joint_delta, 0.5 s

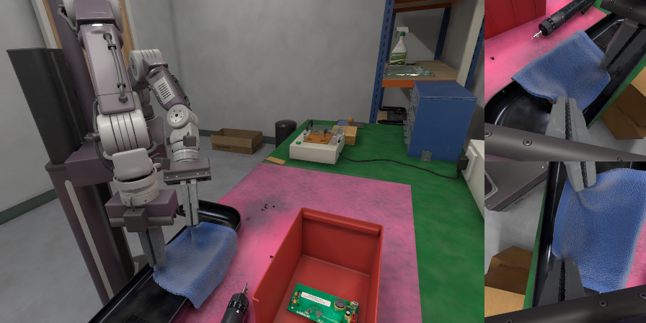R joints 81 32 115 0 33 -152, 112 -529 817, 0 0 -100, 95 -32 0, 4. L joints -71 61 68 50 22 -69, 193 -436 821, -9 -63 -77, -99 14 0, 4. Torso joints 579. Camera 185 -958 1189, 24 88 -40, 96 -29 -6

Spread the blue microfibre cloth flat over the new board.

R515516531501453485526 L496516493471519498520
